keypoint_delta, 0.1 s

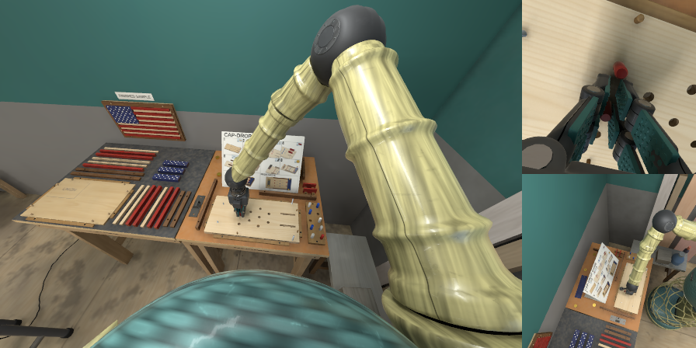R -94 710 445, -1 100 0, 99 1 -10, 10. Base. Camera 1604, 0 72 69, 100 0 0

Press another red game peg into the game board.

R500501500485500502515500498 B500500500
